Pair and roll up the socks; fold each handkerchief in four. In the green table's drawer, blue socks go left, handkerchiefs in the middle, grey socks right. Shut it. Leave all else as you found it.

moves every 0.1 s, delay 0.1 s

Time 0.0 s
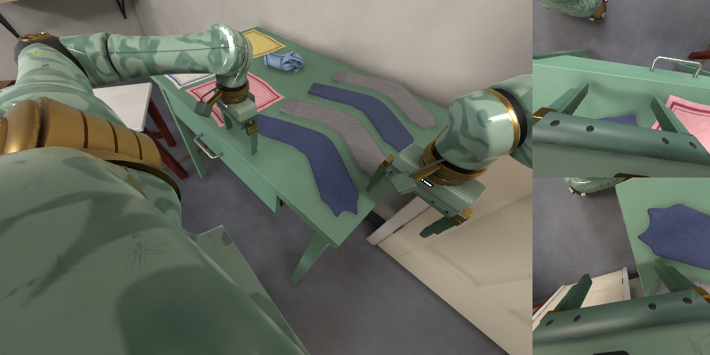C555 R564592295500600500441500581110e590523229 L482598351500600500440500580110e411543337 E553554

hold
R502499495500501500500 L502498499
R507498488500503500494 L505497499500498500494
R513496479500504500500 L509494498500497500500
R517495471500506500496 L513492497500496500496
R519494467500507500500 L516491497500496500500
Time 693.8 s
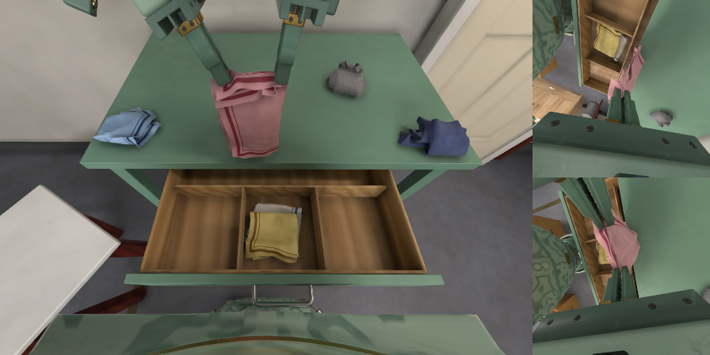C560 R505548320483597483499518598004e578509299 L485548318540591487492518598003e402524295 E500560

hold
hold
hold
R503500495499501500500 L503500495499501500500
R507501489498502500500 L506500491498501500500
R510502483496502500500 L510502485496502500500
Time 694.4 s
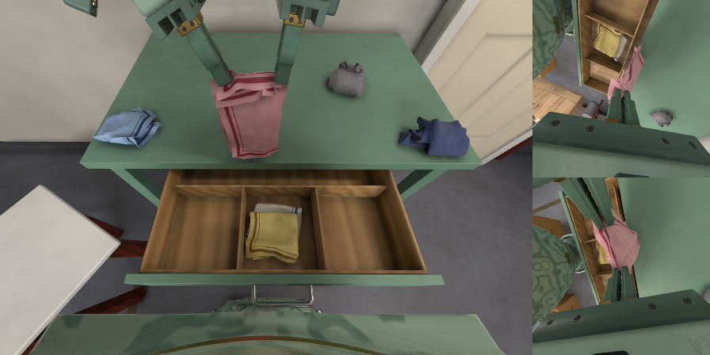C560 R505548318483597482500518598004e580510298 L485548317540591486493519598003e402523295 E500560

R512503479495503500500 L511503481495503500500
R512504478494503500500 L511504480495503500500
R511504477494503500500 L511505480495503499500
R510505478494503500500 L510505479494504499500
R509506478494503500500 L508506479494503500500
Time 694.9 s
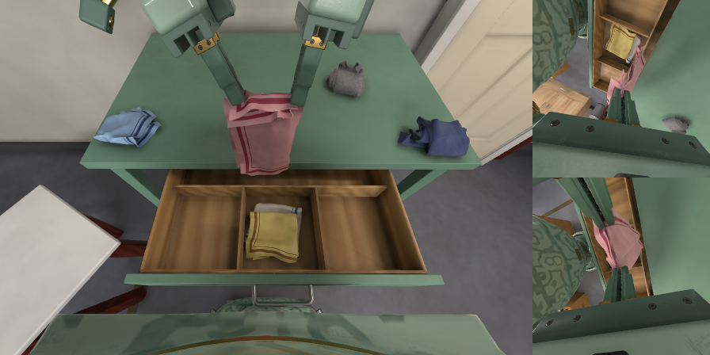C560 R511550308482595474505527596004e589514297 L491550308540589476497527596003e405525297 E500560

R508507478494502501500 L507507479495502500500
R506507478495502500500 L506507480495502500500
R505508478495501500500 L505507479495502500500
R505509478495500500500 L505509478494501500500e500511502
R504511478494500500500 L504511478494500500500e500514502
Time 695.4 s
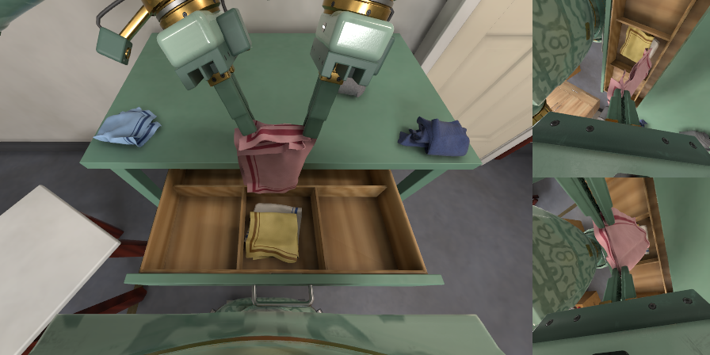C560 R515555296480592466507536593004e595520296 L495554296538586466501536593003e406528298 E500560

R504512478494500500500 L504512479494500500500
R503512478494500501500 L503512479495500500500
R503513479495500501500 L503512478495500499500
R503514479495500500500 L502513478495500499500
R503514479495500500500 L502514479495500500500
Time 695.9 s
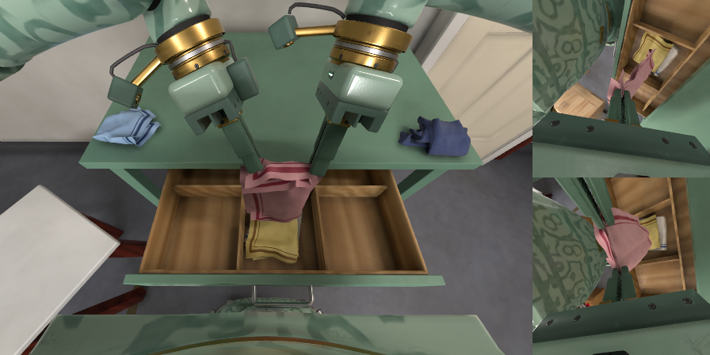C560 R516561286479588458507544589004e598526295 L496560286539583459500544590003e405533298 E500560

R503513479495500501500 L502514480495500500500
R502513480495500501500 L502514480495501500500
R502514480495500500500 L502514480495501500500
R502514480495500500500 L502514480496500500500
R502514481496500500500 L501514481496500500500
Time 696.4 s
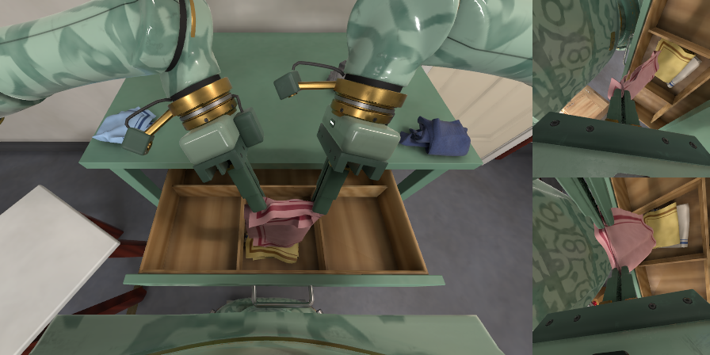C560 R518569274479584449507553585004e601535293 L498569274538578451501553585003e406542297 E500560

R501514482496500500500 L501514481496500500500
R501511485497500501500 L501511485497500500500
R501508489498500501500 L500508489498500500500
R500504494499500500500 L500504494
L500501498499500500500
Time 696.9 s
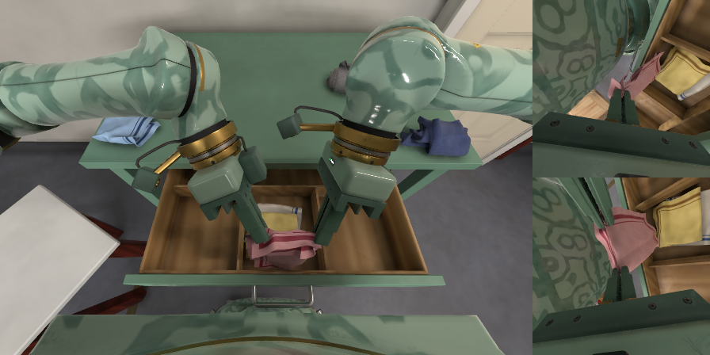C560 R518576267478581445506557582004e602541293 L498575267538576447501557582003e405547297 E500560

hold
hold
hold
hold
R500500500
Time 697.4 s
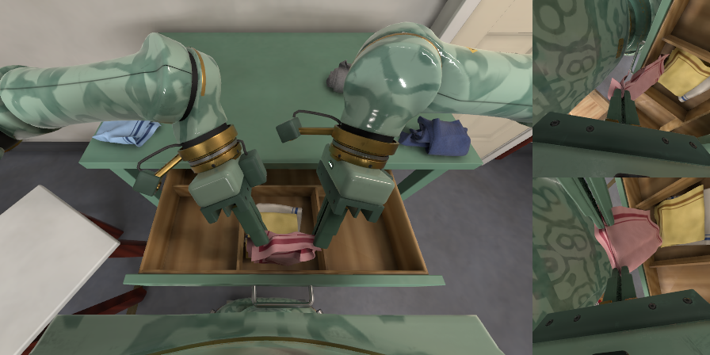C560 R518576266478581445506557582004e602541293 L498575267538575447501558582003e406547297 E500560

hold
R500500500
hold
hold
hold
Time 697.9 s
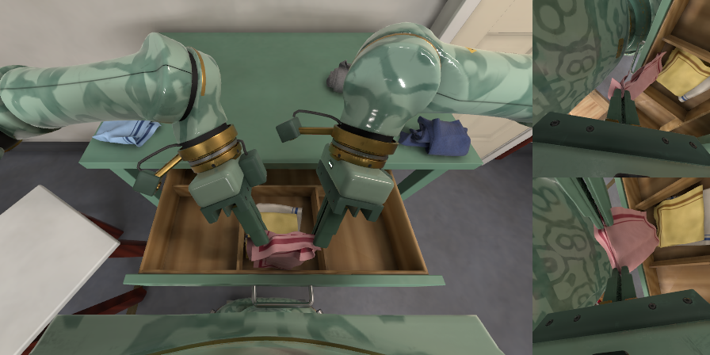C560 R518576267478581445506557582004e602541293 L498575267538575447501558582003e406547297 E500560

hold
hold
hold
hold
hold
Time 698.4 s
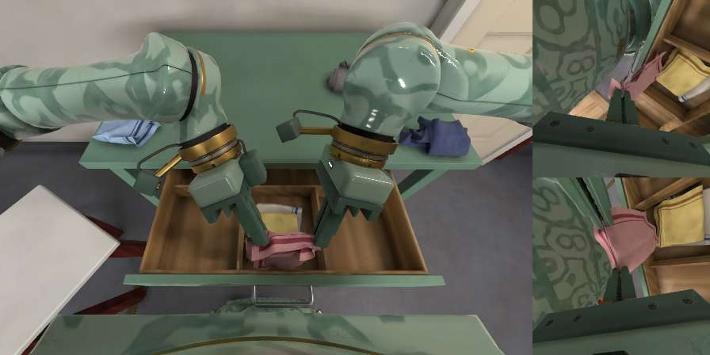C560 R518576267478581445506557582004e602541293 L498575267538575447501558582003e406547297 E500560

hold
hold
hold
hold
hold
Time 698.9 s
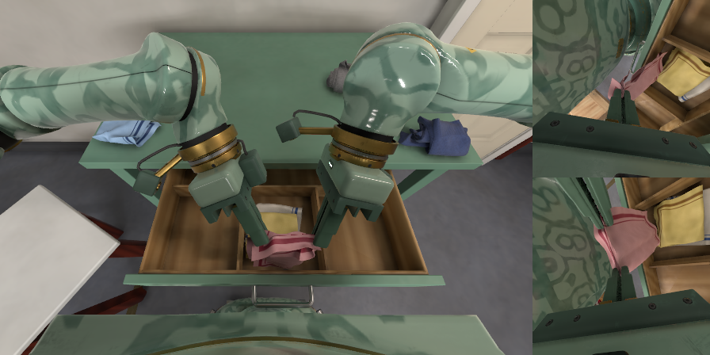C560 R518576267478581445506557582004e602541293 L498575267538575447501558582003e406547297 E500560

hold
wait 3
R500505500 L500505500
R500510500 L500510500501500500500
R500513502501500500500 L500513502
R500515505 L499515504501500500500
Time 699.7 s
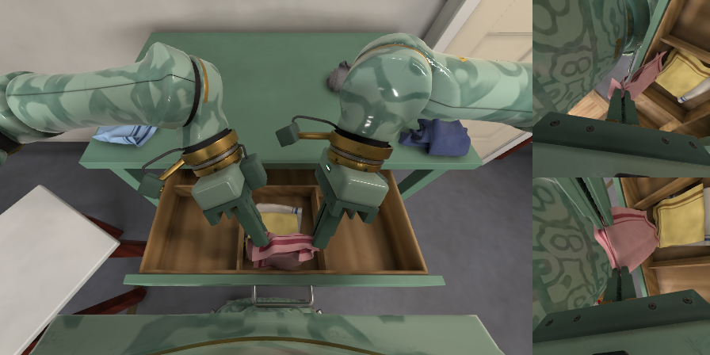C560 R518580267479581445506557582004e602542292 L498579267538576447501557582003e405549296 E500560

R500514508503500500500 L499515508502500500500
R500512511504500500500 L500512511504500500500
R500510514505500499500 L500510515506500500500
R500509517506500499500 L500509517506500500500
R500508517506500500500 L500509517506499500500
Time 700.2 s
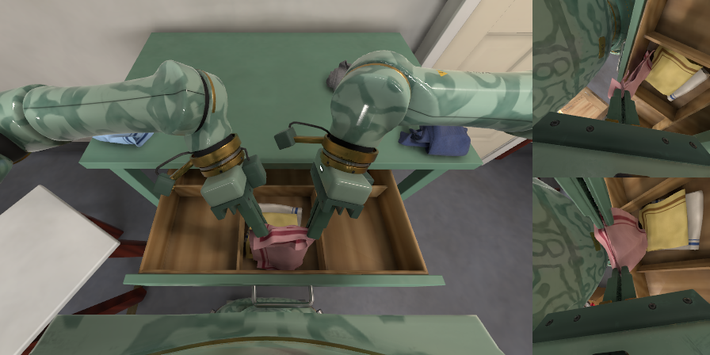C560 R518586274479585451506551586004e602543293 L498586274538579453501551586003e405552296 E500560

R500510517507500500500 L501510517507499500500
R500511516508500499500 L500511516508500500500
R500511516508501499500 L500511515508500500500
R500511515507501500500 L500512515507500500500
R500511515507500500500 L500512515507500500500
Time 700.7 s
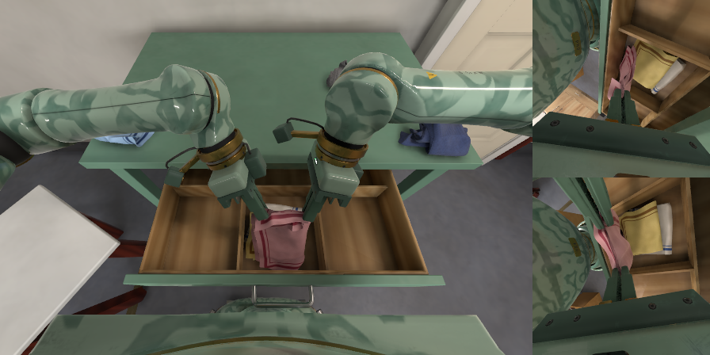C560 R518593283480591463507539592004e602542293 L498592283539585464501539592003e405553295 E500560

R500511516507500499500 L500512516508500500500
R500512516508500499500 L500512516508500500500
R500512515508500500500 L500512515508500500500
R500512514507500500500 L500511515508500500500
R499512514507500500500 L500511515507499500500
